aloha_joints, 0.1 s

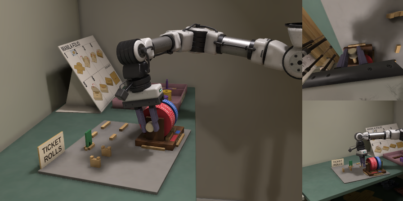R joints 16 97 -89 97 -72 95 -11, 642 268 87, -19 -7 -98, 98 4 -20, 26. Torso joints 577. Camera 332 1039 429, 35 -89 -30, -93 -36 -2
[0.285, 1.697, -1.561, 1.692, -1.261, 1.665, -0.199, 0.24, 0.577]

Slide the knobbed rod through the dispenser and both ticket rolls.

[0.304, 1.721, -1.566, 1.760, -1.322, 1.625, -0.156, 0.18, 0.577]
